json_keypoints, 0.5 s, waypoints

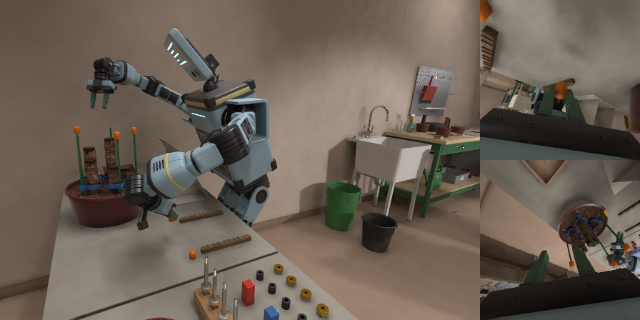R 554 -266 1203, 21 37 -90, -86 51 1, 46. L 371 307 853, -59 -39 -71, 54 -84 0, 21. Base. Camera 607 1177 1301, -49 -83 -25, -87 50 4
{"right": {"points": [528.9, -310.4, 1311.2, 582.2, -282.6, 1202.3, 525.4, -249.2, 1203.0]}, "left": {"points": [442.5, 353.1, 938.0, 382.5, 289.6, 853.3, 360.3, 323.8, 853.1]}, "base": [0.0, 0.0, 0.000]}

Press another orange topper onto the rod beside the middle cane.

{"right": {"points": [529.1, -310.6, 1310.9, 582.4, -282.8, 1202.0, 525.6, -249.4, 1202.6]}, "left": {"points": [568.9, 325.2, 1066.3, 530.5, 249.5, 980.9, 513.9, 260.7, 980.9]}}
